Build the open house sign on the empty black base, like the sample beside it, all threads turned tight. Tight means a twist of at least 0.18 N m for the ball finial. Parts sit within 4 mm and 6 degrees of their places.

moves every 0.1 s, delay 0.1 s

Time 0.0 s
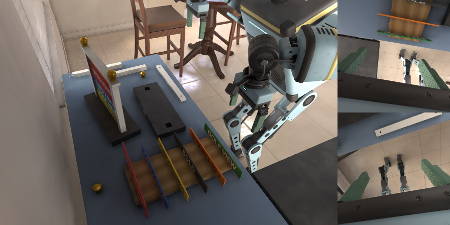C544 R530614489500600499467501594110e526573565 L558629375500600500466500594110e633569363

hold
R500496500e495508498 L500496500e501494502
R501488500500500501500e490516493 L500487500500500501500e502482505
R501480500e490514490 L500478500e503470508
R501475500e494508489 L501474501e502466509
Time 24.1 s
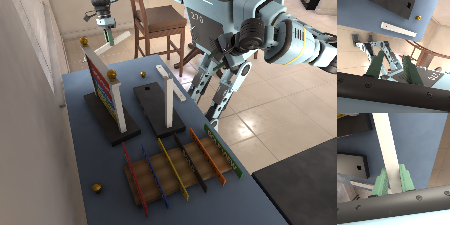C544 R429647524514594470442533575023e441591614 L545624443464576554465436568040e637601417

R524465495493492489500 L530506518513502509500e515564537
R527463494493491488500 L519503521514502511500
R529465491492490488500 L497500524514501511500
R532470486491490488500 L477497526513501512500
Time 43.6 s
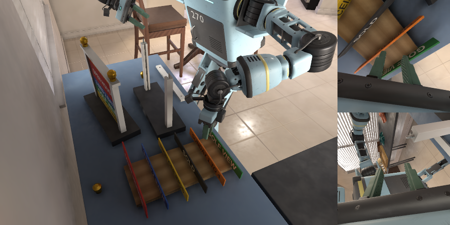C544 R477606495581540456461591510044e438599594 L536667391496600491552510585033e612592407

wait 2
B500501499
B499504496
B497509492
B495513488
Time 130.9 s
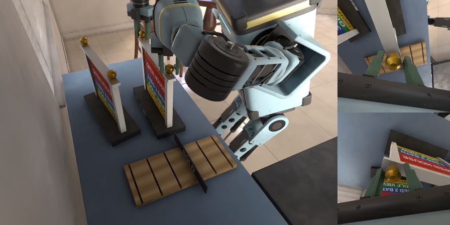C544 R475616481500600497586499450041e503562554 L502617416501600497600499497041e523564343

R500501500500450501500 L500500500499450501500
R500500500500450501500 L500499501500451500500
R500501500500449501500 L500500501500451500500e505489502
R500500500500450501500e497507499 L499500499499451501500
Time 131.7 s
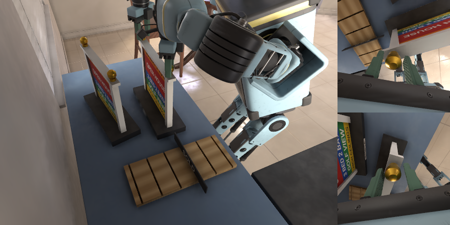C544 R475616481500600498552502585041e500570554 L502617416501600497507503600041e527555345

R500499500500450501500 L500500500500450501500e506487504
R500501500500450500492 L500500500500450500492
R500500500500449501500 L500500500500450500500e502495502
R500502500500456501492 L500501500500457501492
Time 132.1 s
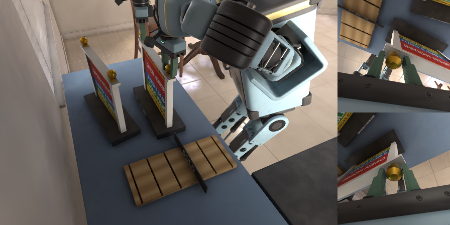C544 R475616481500600498478502598033e499572554 L502617416501600497436503577033e529549347

R500500500500492500500 L500500500500493500492
R500500500500531499492e501494499 L500500500500530499492
R500500500500548499500 L500500500500546499500
R500500500500550499492 L501500500500550500492
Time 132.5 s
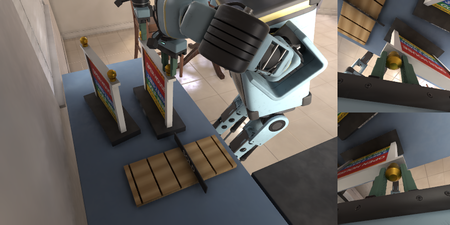C544 R475616481500600498484502599028e499573554 L502617416501600497441503580029e528551346

R500500500500551499500e503490500 L500500500500551500500
R500500500500550499500 L500500500500549499500
R500500500500551499500 L500500500500550499500e496509497
R500500500500551498500 L500500500500550499500
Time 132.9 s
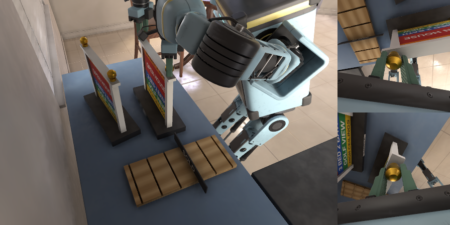C544 R475616480499600497557502582028e500570554 L502617416500600497513503599028e526557345

R500500500500551498500 L501500500500550499500
R501500501501550498500 L500500500501550498500e496511498
R501500501501550498500e503489499 L500500500501549498500
R501500501500550498500 L501500500501549499500
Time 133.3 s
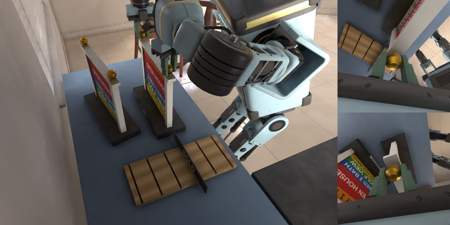C544 R474616480499600497598501519028e501567554 L502617416501600497578502562028e524561344

R501500500500550498500 L501500500501550499500
R501500500500551498500e503490497 L501500500501550498500e497508500
R501500500500551498500 L501500500500550498500e498504500
R501500500500551498500 L501500500500550498500
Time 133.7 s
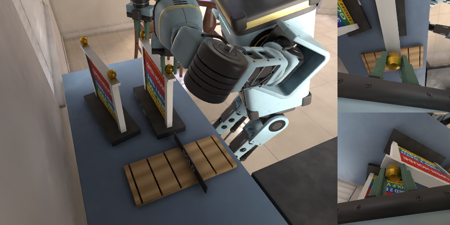C544 R474616481499600498584500445028e503562554 L502617416500600497600500492028e522565343

R501500500499551498500 L501500500500550498500e496508500
R500500499499550498500 L501501500500550498500
R500500499499550498500 L501501500500551498500
R500500500499550499500e505488498 L501501500500550498500e495508500
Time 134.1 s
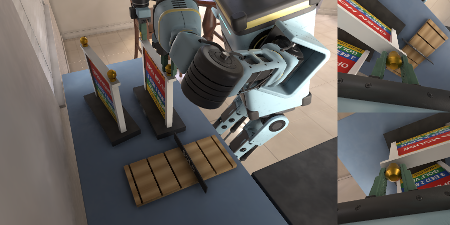C544 R475617481500600498521498402028e504558553 L502617416500600497566498425028e521569343

R500500500499551499500 L500501500500549499500
R500500500499550499500 L500501500500549499500
R500500499500550499500e506488496 L500501500500550499500e497509501
R500500499500551499500 L500501499500550499500
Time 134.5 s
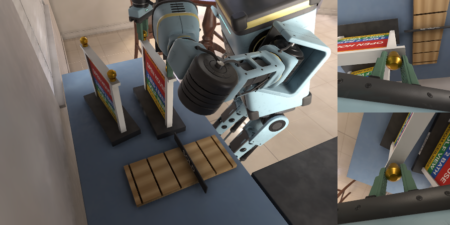C544 R475617481500600498447498415028e506553552 L502617416501600497496497400028e519573343

R500500500500551499500 L501501499500550499500
R500500500500547499500e507487495 L500501500500546499500e497507501
R500500500500528499500 L500501500500528499500
R501500500500510499500 L500501500501510499500
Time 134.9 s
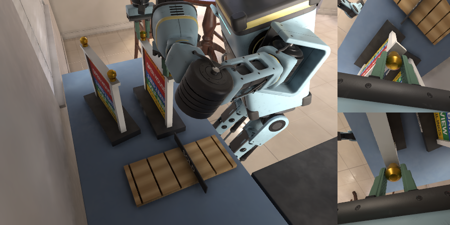C544 R475617480499600498405499470028e509547549 L502617416500600497433498426028e518577344

hold
hold
R500500501500499499513 L501501501501500500513
hold
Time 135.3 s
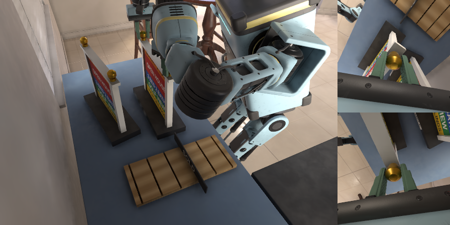C544 R475617480499600497404499473028e510546549 L502617416501600497430498429030e518577344

L500500500
hold
R500500499500497500500 L500500500500496500500
R500500499500479500500 L500500500499478500500
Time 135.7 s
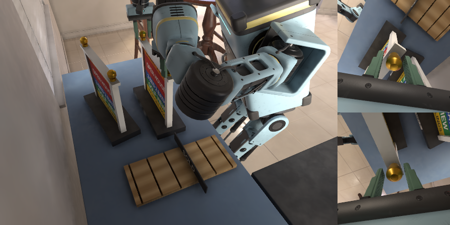C544 R475617481500600497404499472041e509547549 L502617416501600497430499428041e518577343

R500500500500460501500 L500500500499460500500
R500500501500451501500 L499500500500452501500e504490499
R500500500500450501500 L500500500500450501500
R500500499500450501500e495510503 L501500500500450501500
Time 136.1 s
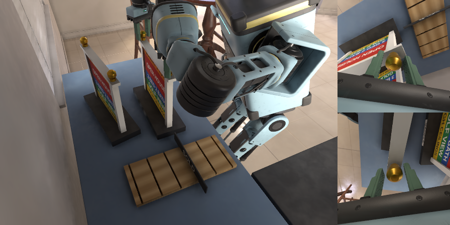C544 R475617481500600498436498423041e507551551 L502617416501600497483497402041e519575343

R500500500500449501500 L500500500499450501500
R500500500500450501500 L500500500499451500500e503488502
R500501500500449501500 L500500501500450500500
R500501500499449501500 L499499500500450501500
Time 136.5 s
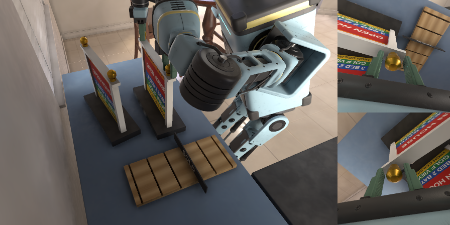C544 R475617480500600498508498400041e505556552 L502617416501600497555497417041e520571343

R500500500499449501500e497509503 L500500500499450501500e503489500
R500500500500450501500 L500500500499450501500
R500500500500450501500 L500500500500451501500
R500501500500449501500 L500500500500450501500e505490499
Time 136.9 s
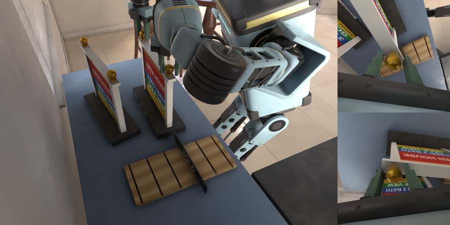C544 R475617481500600498575498434041e503560554 L502617416501600497598499478041e522566343

R500500500500450501500 L500499500500450500500
R501500500500450501500 L500500501500451500500
R500501500500450501500e497508501 L500501500499451500500e504489502
R500500500500450501500 L500500500499451501500
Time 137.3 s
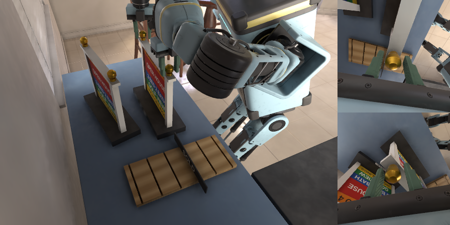C544 R475617481500600498600500506041e501565554 L502617416501600497586501552041e523563343

R500500500500450501500 L500499500499450501500
R500500500499450501500e498507500 L500499500500450501500e506488502
R500500500500450501500 L500500500500451501500
R500500500500449501500 L500500500500451501500
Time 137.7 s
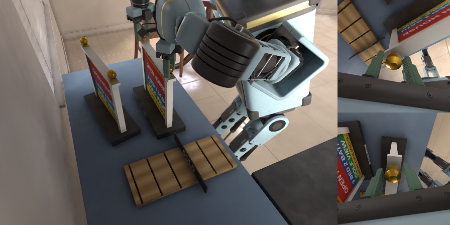C544 R475617481500600497568502573041e500569554 L502617416501600497526503597041e526557345

R500500499500450501500 L500500500500451501500e505488504
R500500500500450501500 L500500500500450500500
R500500500500449501492 L500500500500450500492e506486506
R500501500500450500500 L500501500500450501500
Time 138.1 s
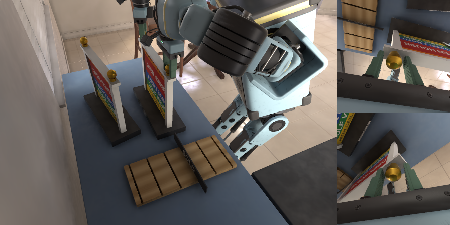C544 R475617480500600497498503600041e499572554 L502617416501600497453503588041e528552346

R500500500500456501500e499503499 L500499500500457501500e502497501
R500500500500493500492 L500500500500493500492
R500500500500531499500 L500500500500530499500
R500500500500547499492 L500501500500547499492
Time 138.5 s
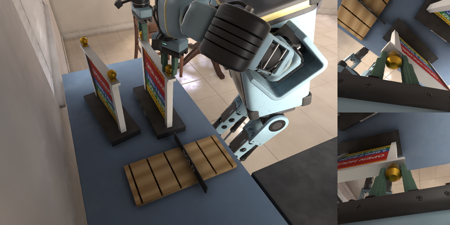C544 R475617481500600497466502594029e499574554 L502617416501600497427502569029e529550346

R500500500500550499500e502491499 L500501499500550500500
R500500500500550499492 L500501499500550499492
R500500500500550499500 L500501500500549499500
R500500500500551499500 L500501500500550499500e495510499
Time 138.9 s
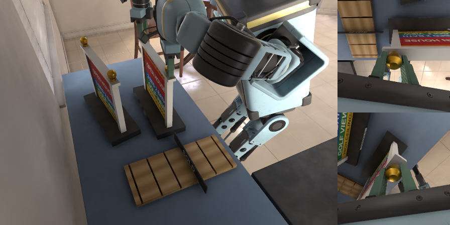C544 R475617480500600497540503592028e500571554 L502617416501600497494503600028e526557344

R500500500500551498500e503491500 L500501500500550499500
R500500501500550498500 L500501500501549499500
R500500501501550498500 L500501500501550499500
R501500500501550498500e502490497 L501501500501550498500
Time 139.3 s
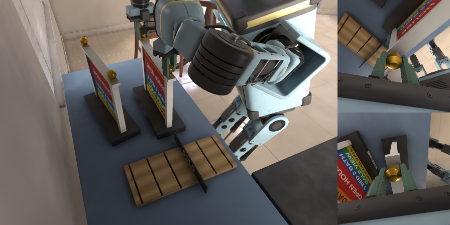C544 R474617480499600497593502537028e501568555 L502617416500600497565502576028e524561344

R501500500501551498500 L501501501501550498500
R501500501500551497500 L501501501501550498500e498507498
R501500500499550497500 L501501500501549498500e500501500
R501500500500550498500 L501501500500549498500
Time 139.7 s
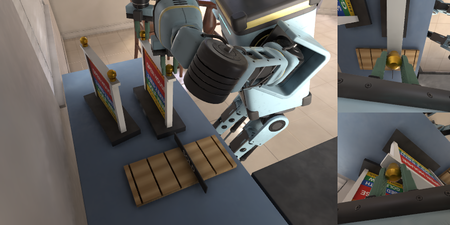C544 R474617481499600498592500462028e502564554 L502617416500600497599500510028e522566343

R501500500500551498500e504489498 L501501500500550498500
R501500500500551498500 L501501500500550498500
R501500499499550498500 L501501500500550498500e496509500
R500500499499550499500 L501501500500550498500
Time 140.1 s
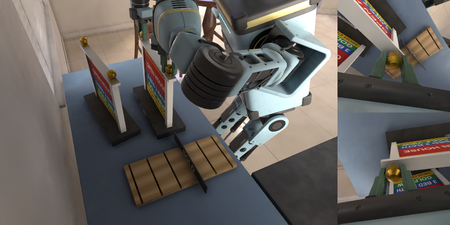C544 R475617481500600498539499408028e504559553 L502617416500600497579498439028e521569343

R500500500499550499500e505489498 L501501500500549499500
R500500500499550499500 L500501499500550499500
R500500500500550499500 L500501499500550499500e497507501
R500500499500551499500 L500501500500550499500
